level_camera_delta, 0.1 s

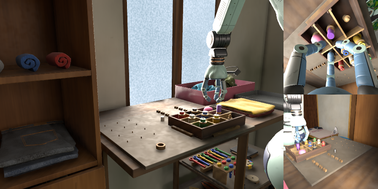R 316 248 971, 0 100 1, -55 0 -84, 28, tips 0 -22 147, 19 11 147, -19 11 147. Base. Camera 366, 0 23 97, 100 2 0

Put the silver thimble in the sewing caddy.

R445495503499530501499t500500500i500500500m500500500
